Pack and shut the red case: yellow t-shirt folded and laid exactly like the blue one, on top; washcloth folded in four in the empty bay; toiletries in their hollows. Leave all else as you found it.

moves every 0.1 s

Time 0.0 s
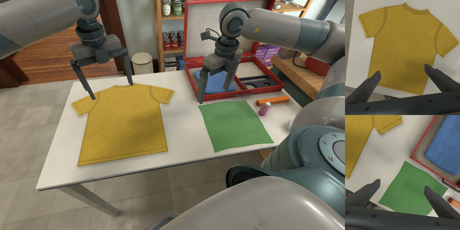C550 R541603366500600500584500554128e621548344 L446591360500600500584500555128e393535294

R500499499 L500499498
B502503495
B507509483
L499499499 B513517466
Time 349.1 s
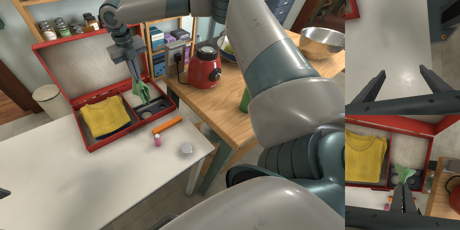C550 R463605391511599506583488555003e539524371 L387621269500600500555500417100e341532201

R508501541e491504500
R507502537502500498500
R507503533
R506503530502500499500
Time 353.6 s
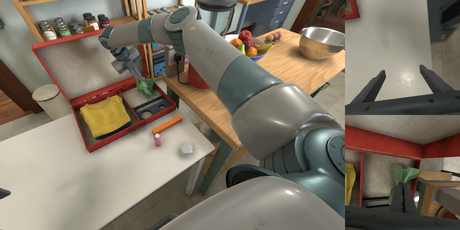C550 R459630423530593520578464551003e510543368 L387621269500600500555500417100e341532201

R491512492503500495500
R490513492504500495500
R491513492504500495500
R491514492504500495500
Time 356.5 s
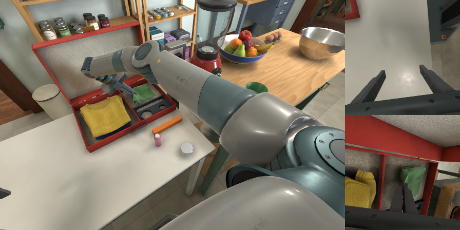C550 R448645416546583531570445546003e488560356 L387621269500600500555500417100e341532201

R511483504497500504500
R511483505497500504500
R512481506496500505500
R512481506496500505500e517484511
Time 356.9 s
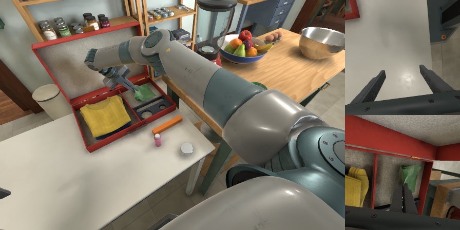C549 R451640418542586528572450548003e494554360 L387621269500600500555500417100e341532201

R513480507496500505500 Le500498502
R513480507496500505500
R513479507497500505500
R514480508497500505500
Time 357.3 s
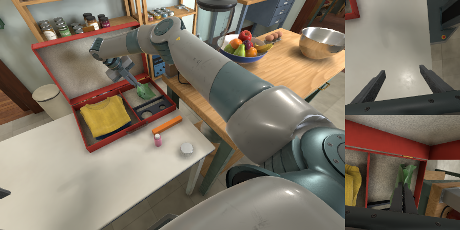C549 R454635420538589525574455549003e501548364 L387621269500600500555500417100e341531201

R515480508497500505500
R515480508497500505500
R515481508497500505500
R515482508497500504500
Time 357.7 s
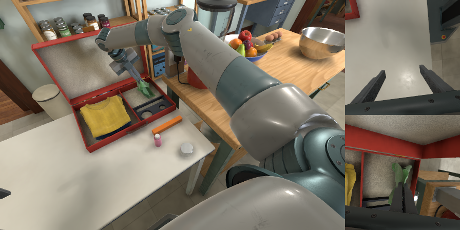C550 R458629422533592522577461551003e509543367 L387621269500600500555500417100e341531201

R516484509497500504500
R515486508
R516487509498500503500
R515487508498500503500
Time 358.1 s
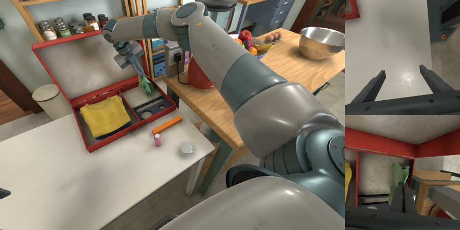C550 R463624426529594519578465552003e515541369 L387621269500600500555500417100e341531201

R516489509
R515492508498500503500
R515495508
R514497508
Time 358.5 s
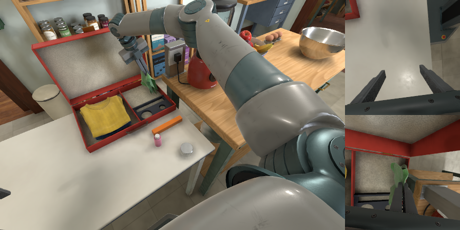C550 R467621428526595517579469553003e520540371 L387621269500600500555500417100e341531201

R514498508
R514498508
R513498507
R513499507
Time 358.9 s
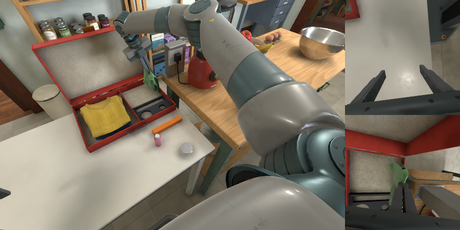C550 R471621431526595517579469553003e523540371 L387621269500600500555500417100e341531201

R513499507e502499500
R512499506e502499500
R509499504
hold
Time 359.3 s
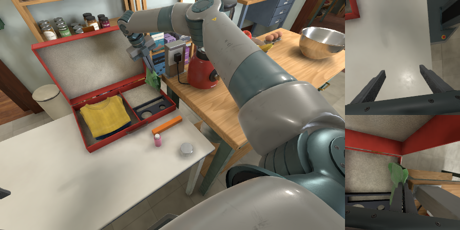C550 R475621433526595517579469553003e525539372 L387621269500600500555500417100e341531201

R503499501
hold
hold
hold
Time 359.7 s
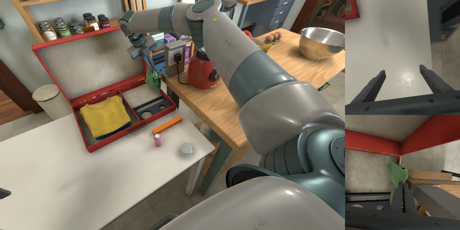C550 R475621434526595517579469553003e525539372 L387621269500600500555500417100e341532201

hold
hold
R501499498
hold
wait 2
